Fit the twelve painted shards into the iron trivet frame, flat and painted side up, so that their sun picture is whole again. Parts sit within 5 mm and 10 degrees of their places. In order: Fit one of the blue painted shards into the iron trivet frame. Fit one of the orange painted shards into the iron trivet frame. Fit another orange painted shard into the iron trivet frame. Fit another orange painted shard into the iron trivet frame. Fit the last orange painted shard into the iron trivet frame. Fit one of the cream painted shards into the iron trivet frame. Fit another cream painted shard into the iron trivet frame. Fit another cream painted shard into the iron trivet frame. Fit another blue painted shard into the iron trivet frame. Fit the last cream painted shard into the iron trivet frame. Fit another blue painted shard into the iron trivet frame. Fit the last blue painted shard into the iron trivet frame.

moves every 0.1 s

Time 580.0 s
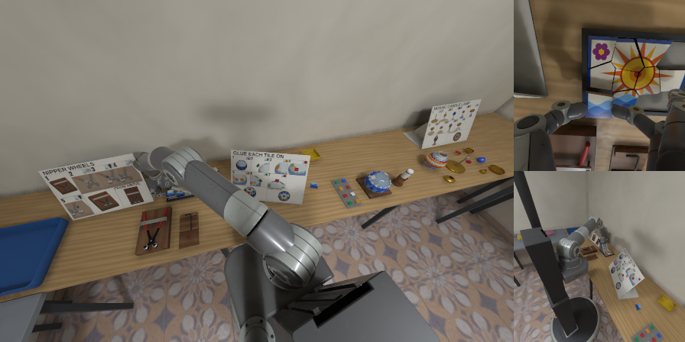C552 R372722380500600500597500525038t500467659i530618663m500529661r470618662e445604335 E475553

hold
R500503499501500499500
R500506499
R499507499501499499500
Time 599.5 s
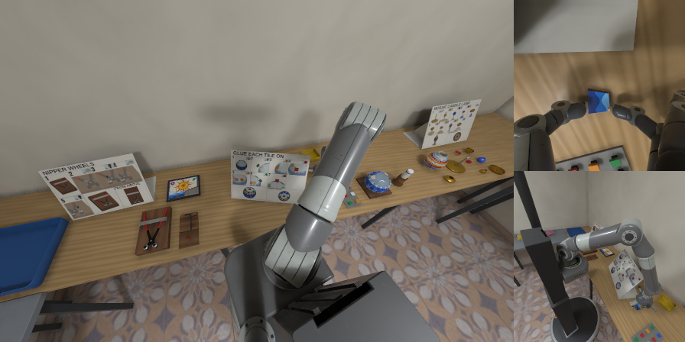C552 R589729401500600500516500599040t500467658i530623659m500531660r470622659e569577352 E475553

R489504501
R495505501
R498503500
hold
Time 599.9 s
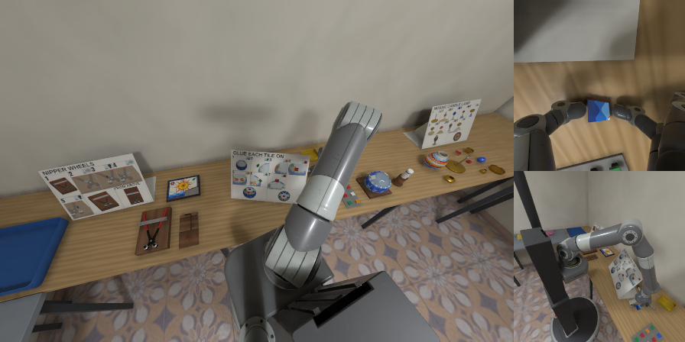C552 R587731401500600500516500599040t500467658i530623659m500531660r470622659e567577353 E475553

R500499500
hold
Rt500505500i500502498m500496500r500502498
Rm500495500
Rt500505500m500495500
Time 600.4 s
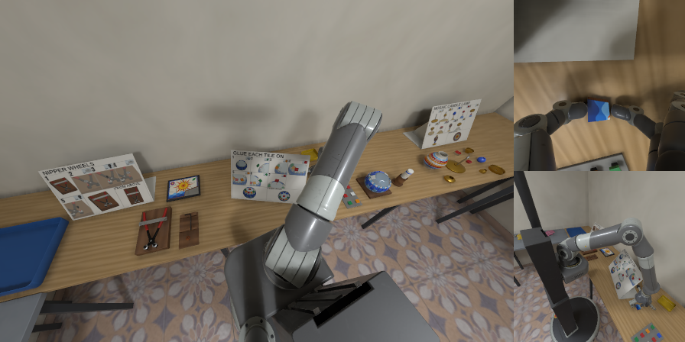C552 R587730401500600500516500599034t500470658i530622659m500528660r470622660e568577353 E475553

Rt500504500m500495500r500503497
Rm500495500
Rt500503499m500495500
Rt500500498i500502498m500497498r500503497
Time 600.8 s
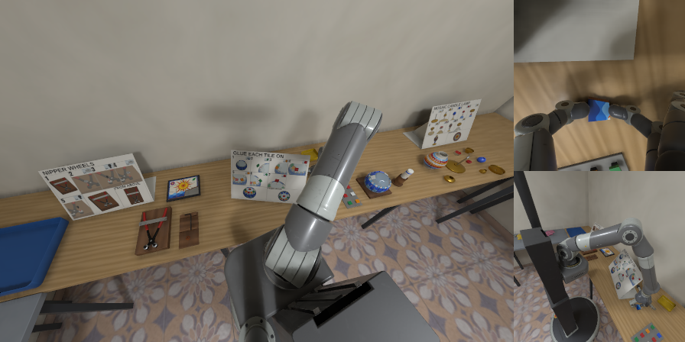C552 R587730402500600500516500599029t500473659i530622660m500525661r470621660e568577353 E475553

Rt500504497i500499501m500491495r500500499
Rt500507495i500495504m500486492r500496503
Rt500509496i500492506m500485493r500494505
Rt500510496i500492506m500484493r500495504
